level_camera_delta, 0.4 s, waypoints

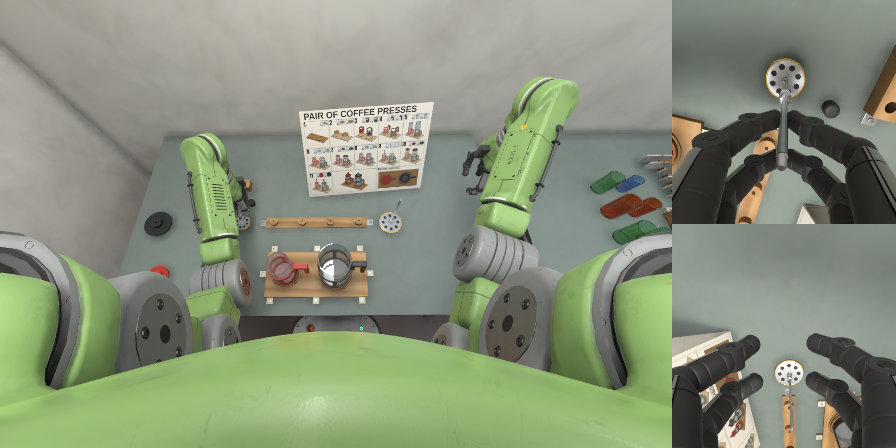R 374 594 390, 0 100 0, 0 0 -100, 37, tips 18 -27 146, 18 27 146, -18 27 146, -18 -27 146. L -301 732 389, 0 100 0, -26 1 97, 0, tips 18 7 147, 18 -8 147, -18 -6 145, -18 6 146. Base. Head 0 66. Camera 856, 0 91 41, 100 0 0

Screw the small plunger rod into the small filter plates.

R500500500500500500499i500500500m500500500r500500500 L494505499t500491496i500513494m500509496r500491496 B500500500 E500500
